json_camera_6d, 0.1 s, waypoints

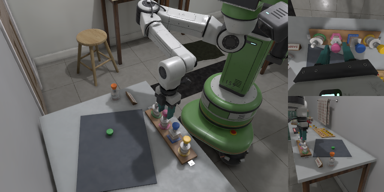R 91 67 932, -1 71 70, 65 54 -54, 41. Base. Camera 802, 1 -71 -70
{"arm": {"position": [0.091, 0.067, 0.932], "rotation": [0.760, -0.452, 0.467, 0.650, 0.539, -0.536], "gripper": 0.041}, "base": [0.000, 0.000, 0.000]}

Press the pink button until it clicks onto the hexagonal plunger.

{"arm": {"position": [0.091, 0.067, 0.932], "rotation": [0.760, -0.451, 0.467, 0.650, 0.533, -0.542], "gripper": 0.041}, "base": [0.000, 0.000, 0.000]}
